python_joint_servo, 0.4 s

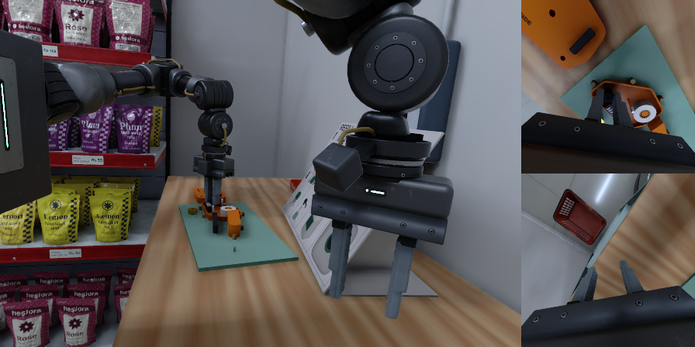R joints 114 4 -120 67 -73 33 93, 619 -111 116, 0 0 -100, -86 51 0, 42. L joints 124 68 -128 124 -78 7 19, 392 449 35, 0 0 -100, 83 -55 0, 17. Torso joints 624. Base. Camera 503 -383 281, 2 98 -19, 100 -1 7
right.servo_j([1.986, 0.072, -2.086, 1.177, -1.281, 0.568, 1.619])
right.gripper.move(0.042)
left.servo_j([2.161, 1.179, -2.241, 2.158, -1.360, 0.117, 0.335])
left.gripper.move(0.017)
torso.move(0.624)
base.move(0.000, 0.000, 0.000)

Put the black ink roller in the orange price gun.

left.servo_j([2.161, 1.179, -2.241, 2.157, -1.359, 0.117, 0.334])
left.gripper.move(0.029)
